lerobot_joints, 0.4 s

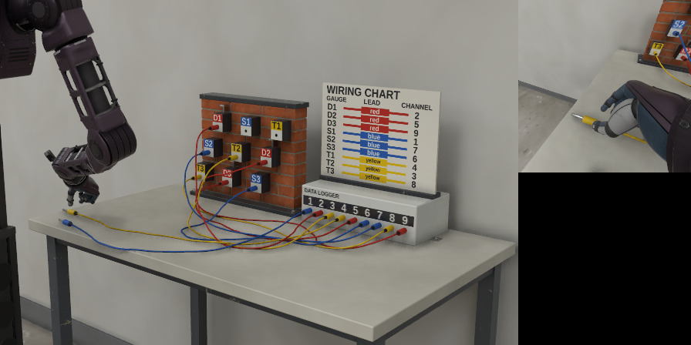R joints 7 23 -63 94 -29 -46 116, 376 19 42, 19 54 -82, 94 -33 0, 11, tips 13 23 104, 13 56 105, 5 36 62, -8 34 56, -18 33 49. Torso joints 869. Base. Camera -1294 -1157 561, 91 35 -22, 36 -93 0
{"j1.pos": 6.9, "j2.pos": 23.5, "j3.pos": -63.2, "j4.pos": 93.6, "j5.pos": -28.8, "j6.pos": -45.6, "j7.pos": 115.7, "grip.pos": 14, "thumb_x.pos": 13.0, "thumb_y.pos": 22.7, "thumb_z.pos": 104.5, "index_x.pos": 12.8, "index_y.pos": 56.1, "index_z.pos": 105.2, "middle_x.pos": 5.5, "middle_y.pos": 36.4, "middle_z.pos": 62.2, "ring_x.pos": -8.5, "ring_y.pos": 33.6, "ring_z.pos": 55.7, "little_x.pos": -18.2, "little_y.pos": 33.2, "little_z.pos": 49.4, "t1.pos": 868.8, "forward.pos": 0.0, "left.pos": 0.0, "turn_left.pos": 0.0}

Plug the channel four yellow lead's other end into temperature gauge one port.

{"j1.pos": 7.2, "j2.pos": 17.6, "j3.pos": -62.4, "j4.pos": 82.9, "j5.pos": -33.2, "j6.pos": -40.4, "j7.pos": 118.4, "grip.pos": 14, "thumb_x.pos": 13.0, "thumb_y.pos": 22.7, "thumb_z.pos": 104.5, "index_x.pos": 12.1, "index_y.pos": 56.2, "index_z.pos": 104.9, "middle_x.pos": 5.4, "middle_y.pos": 36.7, "middle_z.pos": 61.6, "ring_x.pos": -8.5, "ring_y.pos": 33.6, "ring_z.pos": 55.8, "little_x.pos": -18.4, "little_y.pos": 33.3, "little_z.pos": 49.2, "t1.pos": 868.8, "forward.pos": 0.0, "left.pos": 0.0, "turn_left.pos": 0.0}
